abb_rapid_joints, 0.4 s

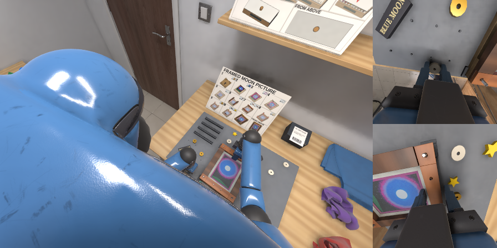R joints -30 18 76 0 -95 -66, 482 21 48, -1 0 -100, 99 10 -1, 47. L joints -13 -32 121 0 -90 19, 234 178 25, 0 0 -100, 10 -99 0, 28. Torso joints 732. Base. Camera 80 46 862, 38 35 -86, 68 -74 0
T_ROB_R: MoveAbsJ [-30.2,18.0,76.5,0.4,-94.7,-65.7], vmax, fine, tool0;
T_ROB_R: g_MoveTo 46.7;
T_ROB_L: MoveAbsJ [-13.5,-31.7,121.2,0.2,-89.6,19.5], vmax, fine, tool0;
T_ROB_L: g_MoveTo 28.4;
Set_torso [732.2];
Set_base [0.0,0.0,0.0];

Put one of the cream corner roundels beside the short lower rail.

T_ROB_R: MoveAbsJ [-30.2,18.0,77.4,0.4,-95.6,-65.7], vmax, fine, tool0;
T_ROB_L: MoveAbsJ [-13.4,-31.8,122.0,0.2,-90.4,19.4], vmax, fine, tool0;
T_ROB_L: g_MoveTo 0.0;
Set_base [0.1,0.1,0.0];
